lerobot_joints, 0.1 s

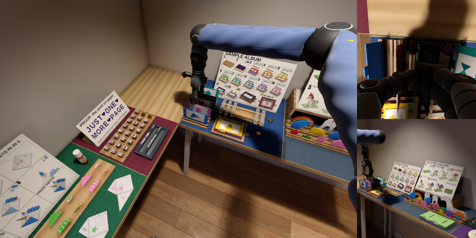R joints 89 17 -102 77 -77 -5 169, 899 -36 923, 11 -4 -99, 94 -32 12, 0, tips 0 -10 176, 15 10 177, -15 9 178. Torso joints 777. Base. Camera 137 2 1590, 65 6 -75, 9 -100 0
{"j1.pos": 89.3, "j2.pos": 17.0, "j3.pos": -101.5, "j4.pos": 76.9, "j5.pos": -77.3, "j6.pos": -5.0, "j7.pos": 169.2, "grip.pos": 0, "thumb_x.pos": 0.0, "thumb_y.pos": -10.3, "thumb_z.pos": 175.7, "index_x.pos": 15.2, "index_y.pos": 9.5, "index_z.pos": 177.4, "middle_x.pos": -15.2, "middle_y.pos": 9.3, "middle_z.pos": 177.6, "t1.pos": 776.9, "forward.pos": 0.0, "left.pos": 0.0, "turn_left.pos": 0.0}

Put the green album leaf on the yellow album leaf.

{"j1.pos": 95.5, "j2.pos": 15.6, "j3.pos": -106.6, "j4.pos": 74.0, "j5.pos": -77.0, "j6.pos": 8.8, "j7.pos": 167.5, "grip.pos": 0, "thumb_x.pos": 0.0, "thumb_y.pos": 13.2, "thumb_z.pos": 163.0, "index_x.pos": 15.2, "index_y.pos": -8.6, "index_z.pos": 168.8, "middle_x.pos": -15.2, "middle_y.pos": -9.9, "middle_z.pos": 168.3, "t1.pos": 775.3, "forward.pos": -0.1, "left.pos": 0.0, "turn_left.pos": 0.0}
